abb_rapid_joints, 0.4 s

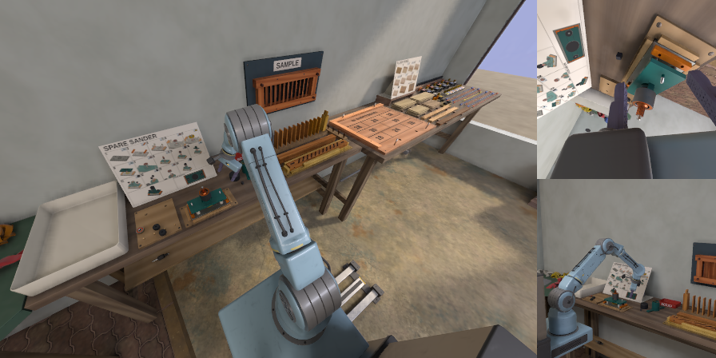R joints 4 44 -8 85 27 61 3, 672 -7 125, 18 43 -89, -80 -46 -39, 67. Torso joints 527. Base. Camera 10 141 686, 61 -38 -70, -53 -85 0
MoveAbsJ [3.7,44.3,-8.3,85.5,26.6,61.0,3.5], vmax, fine, tool0;
g_MoveTo 66.5;
Set_torso [526.7];
Set_base [0.0,0.0,0.0];

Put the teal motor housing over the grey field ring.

MoveAbsJ [6.8,48.9,-6.1,75.7,10.4,64.3,-17.2], vmax, fine, tool0;
